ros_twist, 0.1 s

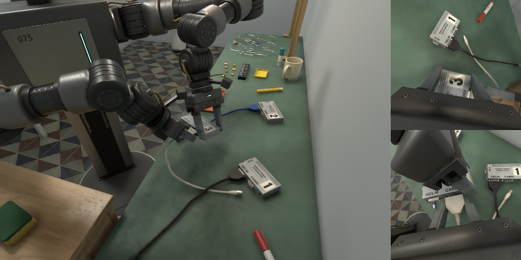R 451 267 119, -13 60 -79, 97 24 2, 39. L 475 337 119, 48 -3 -87, 23 -96 17, 64. Camera 904 91 554, -69 31 -66, 44 90 -4

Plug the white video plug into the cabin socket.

right_twist: {linear: {x: -0.003, y: 0.004, z: 0.002}, angular: {x: 0.00, y: 0.00, z: 0.00}}
right_gripper: {position: 0.000}
left_twist: {linear: {x: 0.001, y: -0.006, z: -0.001}, angular: {x: 0.00, y: 0.00, z: 0.00}}
left_gripper: {position: 0.055}
